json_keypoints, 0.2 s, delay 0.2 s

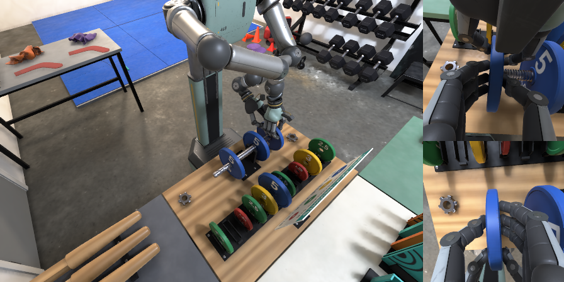R 539 -74 138, 26 1 -96, 0 -100 -1, 13, tips 0 -16 144, 23 16 147, 0 15 146, -23 15 146. L 473 -72 136, 84 0 -55, 0 -100 1, 13, tips 0 18 144, 23 -13 146, 0 -13 146, -23 -13 146. Base. Camera 879 -675 866, -52 36 -77, 61 79 -5
{"right": {"points": [507.5, -74.7, 253.5, 539.1, -57.3, 137.8, 539.3, -90.6, 137.6], "thumb": [0.0, -15.6, 144.3], "index": [23.0, 15.5, 146.9], "middle": [0.0, 15.5, 146.0], "ring": [-23.0, 15.1, 146.2]}, "left": {"points": [372.7, -71.9, 201.7, 473.1, -88.6, 136.0, 473.0, -55.5, 135.7], "thumb": [0.0, 17.7, 144.4], "index": [23.0, -12.9, 146.3], "middle": [0.0, -13.2, 146.4], "ring": [-23.0, -13.4, 146.2]}, "base": [0.0, 0.0, 0.000]}

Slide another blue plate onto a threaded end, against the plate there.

{"right": {"points": [505.9, -96.2, 253.2, 537.6, -78.9, 137.4, 537.7, -114.2, 137.5], "thumb": [0.0, -16.7, 144.3], "index": [23.0, 16.5, 146.9], "middle": [0.0, 16.5, 146.0], "ring": [-23.0, 16.1, 146.2]}, "left": {"points": [372.8, -94.8, 201.9, 473.6, -112.5, 136.9, 473.5, -77.5, 136.5], "thumb": [0.0, 18.7, 144.4], "index": [23.0, -14.0, 146.3], "middle": [0.0, -14.2, 146.4], "ring": [-23.0, -14.4, 146.2]}}
